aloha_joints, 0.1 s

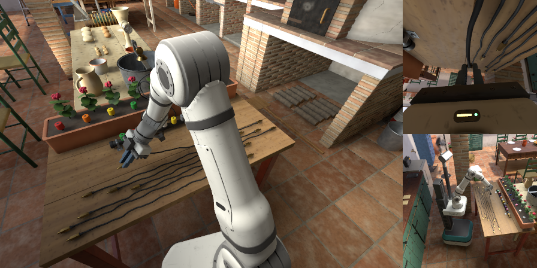R joints -21 29 114 60 52 36, 468 320 879, -18 66 -73, -89 -42 -16, 13. Torso joints 413. Base. Camera 2 131 1446, 68 -16 -71, -23 -97 0
[-0.367, 0.507, 1.987, 1.056, 0.900, 0.634, 0.12, 0.413, 0.000, 0.000, 0.000]

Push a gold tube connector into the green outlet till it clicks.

[-0.418, 0.436, 1.942, 0.852, 0.848, 0.707, 0.00, 0.413, 0.000, 0.000, -0.001]
